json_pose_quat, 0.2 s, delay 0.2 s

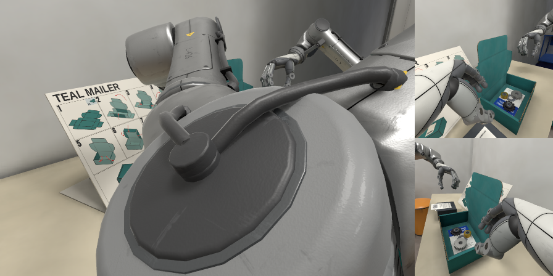R 586 -280 209, -17 50 -85, 73 64 23, 29, tips 15 28 134, 25 73 135, 6 73 135, -11 74 132. L 598 106 214, -18 -55 -82, -78 58 -21, 50, tips 13 -17 134, 25 -84 136, 6 -83 135, -11 -84 131. Base. Camera 252 580 372, 56 -75 -36, -81 -59 -1
{"right": {"position": [0.586, -0.280, 0.209], "rotation": [0.182, -0.371, -0.887, -0.207], "gripper": 0.029, "thumb": [0.015, 0.028, 0.134], "index": [0.025, 0.073, 0.135], "middle": [0.006, 0.073, 0.135], "ring": [-0.011, 0.074, 0.132]}, "left": {"position": [0.598, 0.106, 0.214], "rotation": [0.208, 0.401, -0.865, 0.219], "gripper": 0.050, "thumb": [0.013, -0.017, 0.134], "index": [0.025, -0.084, 0.136], "middle": [0.006, -0.083, 0.135], "ring": [-0.011, -0.084, 0.131]}, "base": [0.000, 0.000, 0.000]}

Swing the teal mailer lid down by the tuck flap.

{"right": {"position": [0.598, -0.286, 0.237], "rotation": [0.296, -0.441, -0.779, -0.333], "index": [0.025, 0.074, 0.135]}, "left": {"position": [0.622, 0.091, 0.246], "rotation": [0.340, 0.459, -0.740, 0.356], "gripper": 0.035, "thumb": [0.014, -0.026, 0.134], "index": [0.025, -0.074, 0.136], "middle": [0.006, -0.075, 0.135], "ring": [-0.011, -0.076, 0.131]}}
